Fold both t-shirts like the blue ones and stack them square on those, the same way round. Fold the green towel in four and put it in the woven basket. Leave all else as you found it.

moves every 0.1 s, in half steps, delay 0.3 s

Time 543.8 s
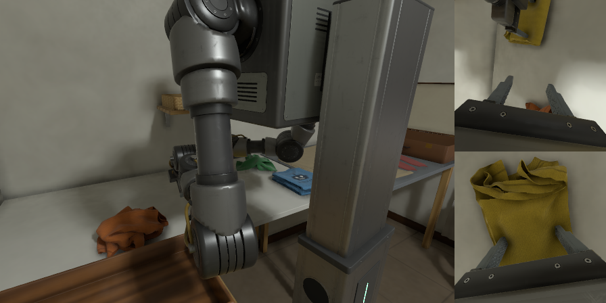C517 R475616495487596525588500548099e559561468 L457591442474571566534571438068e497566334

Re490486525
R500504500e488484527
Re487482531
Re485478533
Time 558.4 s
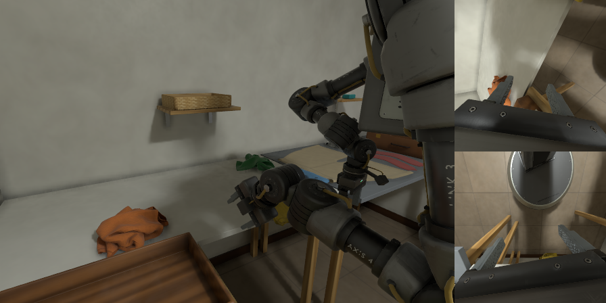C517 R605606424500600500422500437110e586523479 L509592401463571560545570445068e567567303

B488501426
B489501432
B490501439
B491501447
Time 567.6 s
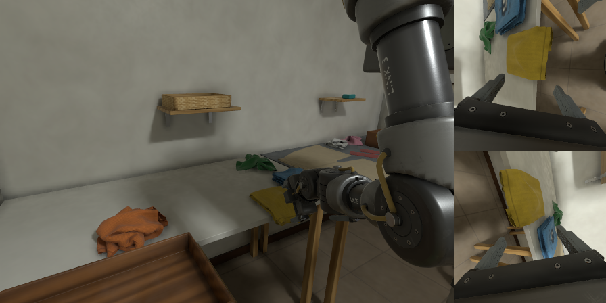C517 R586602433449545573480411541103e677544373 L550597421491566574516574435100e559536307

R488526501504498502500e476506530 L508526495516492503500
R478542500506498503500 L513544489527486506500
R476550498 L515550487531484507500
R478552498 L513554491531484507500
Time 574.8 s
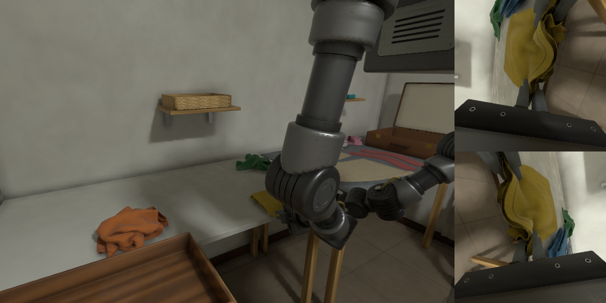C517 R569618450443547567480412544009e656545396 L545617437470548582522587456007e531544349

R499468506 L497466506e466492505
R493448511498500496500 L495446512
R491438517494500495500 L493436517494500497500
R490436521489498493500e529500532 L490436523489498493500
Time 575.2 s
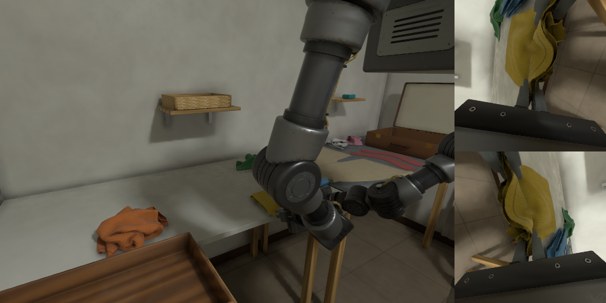C517 R569615451443548567479413545008e659546397 L545614437470550582522587455007e525543353

R488440527487498491500e521498538 L488438527487498491500
R487440533485500491500 L489440531485498491500
R489442533485500489500 L489440533485498491500
R491440531485500489500 L491438531485498491500
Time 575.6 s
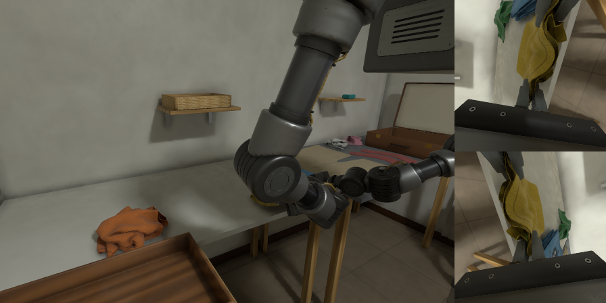C517 R567602455445555563474417550008e665546402 L543601441472556578526583450007e515540354

R496442526487498489500 L496438526487498491500e470482529
R500440524487500491500 L500438524487500491500
R508436525487502491500 L506434524487500491500
R512434525487502491500 L512432525487500491500
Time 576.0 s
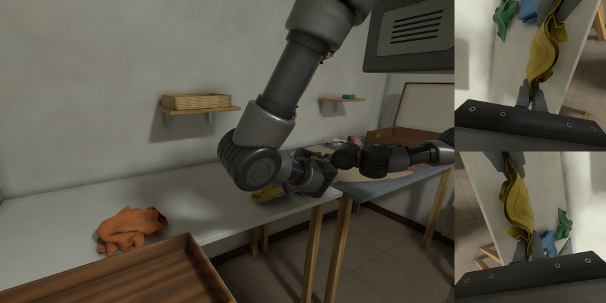C517 R565590461449565557468425558008e665545409 L541589447475565571531575442007e508536359

R520438526487502491500 L520434526487500491500
R526442528487502491500 L526438526487502493500
R532452525489502491500 L532450525487502493500e502474592
R536462525491502493500 L536460525489500493500e493458605
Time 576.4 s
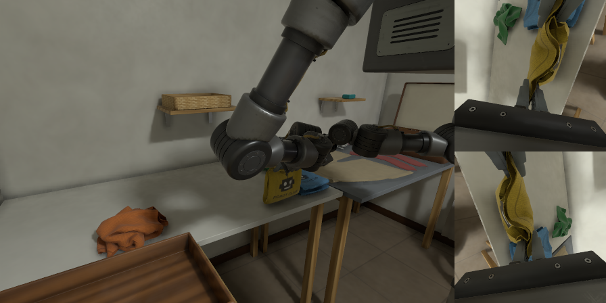C517 R568576466454573551464432564008e665544414 L544575452479573565536567436007e506534367

R542474524492502495500 L540472527492500495500e495450601
R548478526494500497500 L548476526494500497500e503460582
R554480525496500496500 L556480525494500499500e519476561
R563484527496500496500 L563482527496500498500
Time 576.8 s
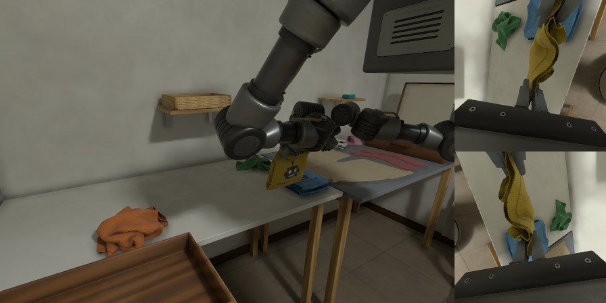C517 R575568471459578546462439569008e666543417 L551566458483578560538561431007e506527386

R558490525496500498500 L560488525496500496500
R548496520 L548494518
R527498512498502498500 L529498510498500498500
R510500505 L510498505
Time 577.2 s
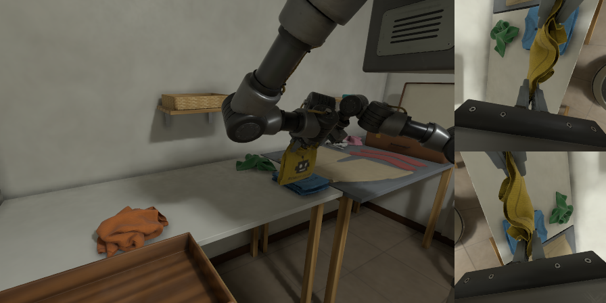C517 R587565477460581544460442571008e666545407 L562563463484580558539559429007e512523397

hold
hold
hold
hold
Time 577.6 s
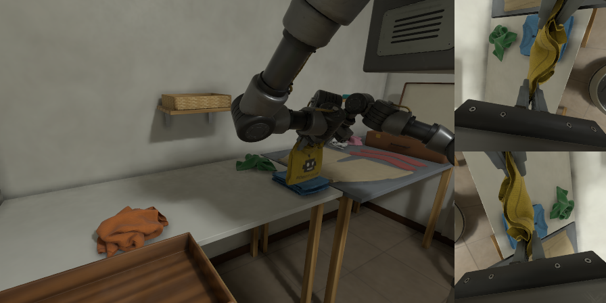C517 R590565478461581543461443572008e665546404 L566563465485581557539558428007e515524399

hold
hold
hold
hold
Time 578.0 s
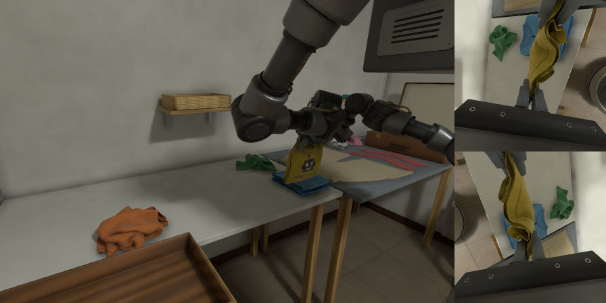C517 R591565478461581543461443572008e665546404 L566562465485581557539558428007e515524399

hold
hold
L500500498
R500500498 L500500496 B501500499
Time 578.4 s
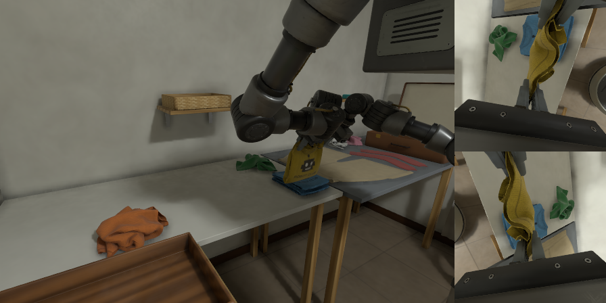C517 R590565478461581543461443572008e665546404 L566563465485581557539558428007e515524399

R499500494 L499500494 B502500497
R501500490500498500500 L501500490498498500500 B504500495
R501500488 L501500486 B506500494
R499500484 L501498484 B508500493
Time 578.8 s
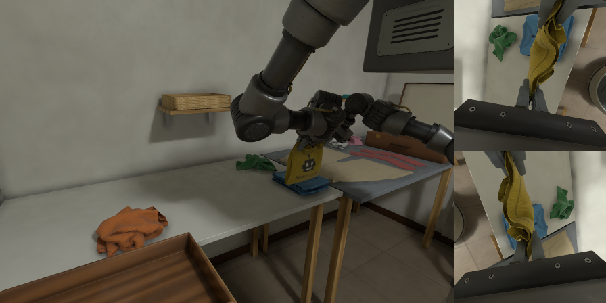C517 R591565478461581543461443572008e666546404 L566563464485581557539558428007e515523400

R494500482500498500500 L496500480500498498500 B509500491
R494500478500496500500 L496500476 B511500489
R494500474498496500500 L495500470498496500500 B512500488
R491500471498496500500 L493500466498496500500 B513500488
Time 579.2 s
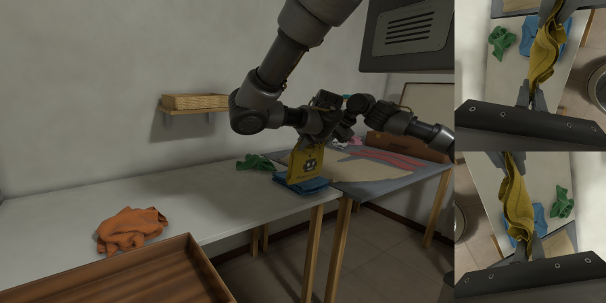C517 R592565478461581544462442572008e669546407 L568562465486581557539558428007e512519408

R487500467500496500500 L491500465500494500500 B514500486
R487500467500494500500 L491500461 B515500485
R487500465500494500500 L493498460498494500500 B516500484
R485500463498494500500 L490500459498494500500 B516500484
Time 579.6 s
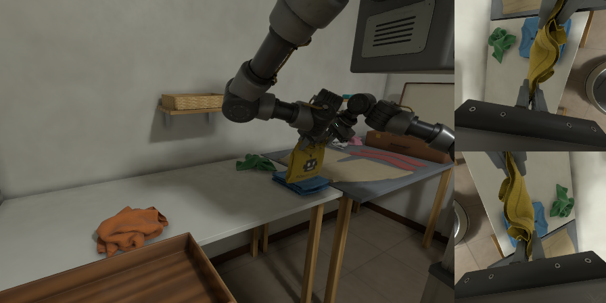C517 R593565478461581544462442573008e673546411 L568563465486581557538558428007e508512422

R485500461500494498500 L488500457498494500500e499462530 B517500483
R482500459498494500500 L486500455498494500500 B517500483
R485500461500492500500 L486500453498494498500 B518500483
R482500459498492500500 L486500455498494500500 B517500483
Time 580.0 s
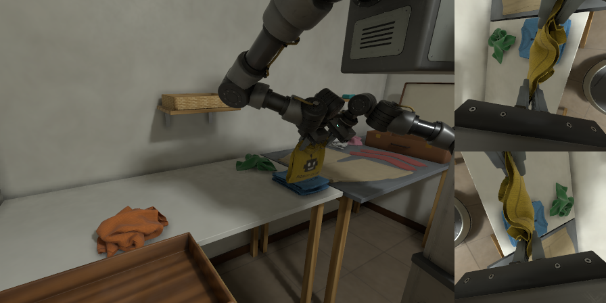C517 R593565478462581545463442573008e679544420 L569563465486581557537558428007e508504440

R483498461500492500500 L486500455498492500500 B517500482
R480500460498494500500 L486500455500492500500 B517500483
R481498462500494500500 L486500455500492500500 B516500484
R481500464500492500500 L486500459498494500500 B515500485
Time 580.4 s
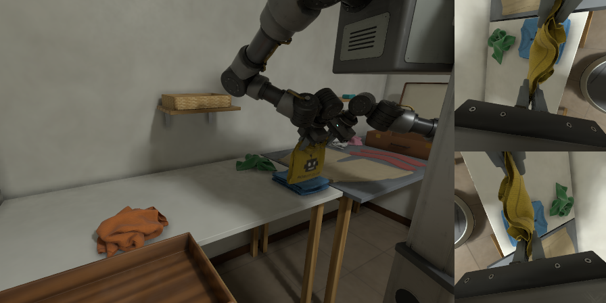C517 R593565479462581544462442573008e684542431 L569563466486581557537558427007e511498457

R483500465500492500500 L487500461498494500500e515492511 B514500485
R483500465498494500500 L485498463498494500500 B514500486
R483498469498494500500 L487498467500494500500 B512500488
R483498471498494500500 L487500469498494500500e500508496 B511500490
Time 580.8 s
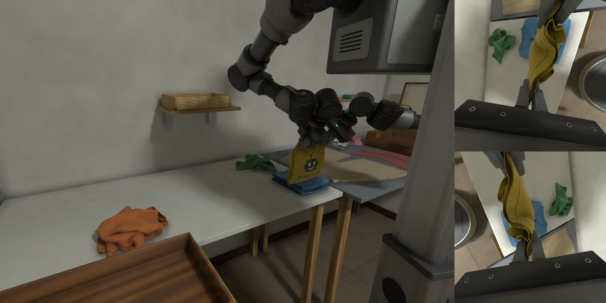C517 R593565479461581545462442572008e688539444 L568563465486581557538557427007e517495470

R486498475500494498500 L488500473498494500500e495510492 B509500491
R488498481500496498500 L488500475e493510493 B508500492
R489500485498496500500 L490500483500496500500e497508494 B506500494
R491500485 L493500485500496500500e498508496 B504500496
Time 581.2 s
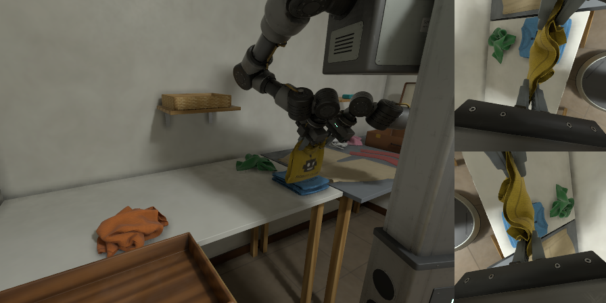C517 R592565478461581544462442572008e688536452 L568563465486581557538557428007e520495478

R493500489500496500500 L495498488e498504496 B503500497
R494498495 L495500492500498500500
R494500497 L496500496
L496500498
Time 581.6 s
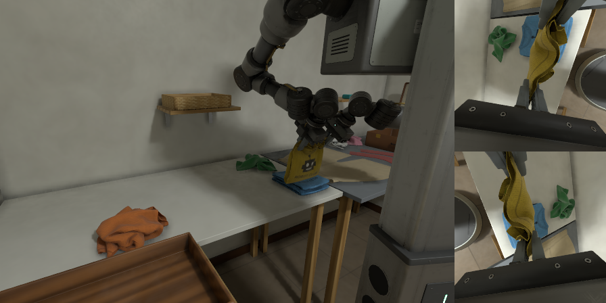C517 R591565478461581544461443572008e687536453 L567563465485581557539557428007e521496481

R498500498
R498500498 L498500498
L500500498
hold
